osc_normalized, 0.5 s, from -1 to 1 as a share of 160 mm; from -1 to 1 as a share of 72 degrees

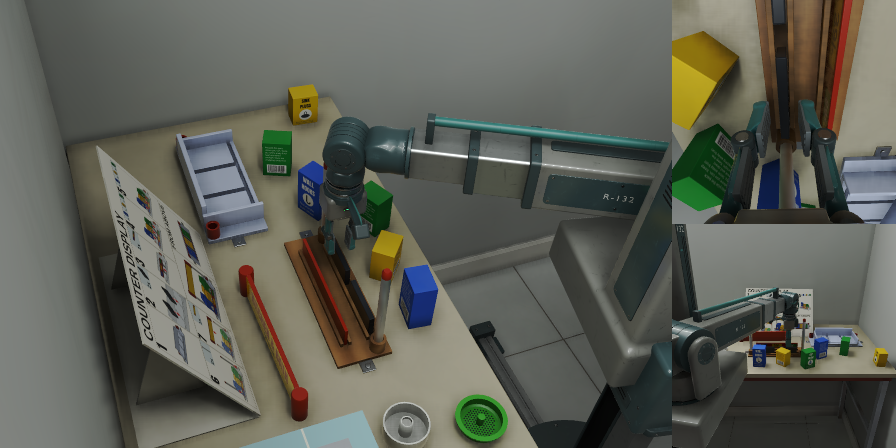R 249 570 928, 0 0 -100, -20 98 0, 26. Base. Camera -703 764 1963, 69 -13 -71, -15 -99 4

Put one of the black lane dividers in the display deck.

[0.006, 0.001, -0.170, 0.000, 0.000, 0.000, 0.46, 0.000, 0.000, 0.000]
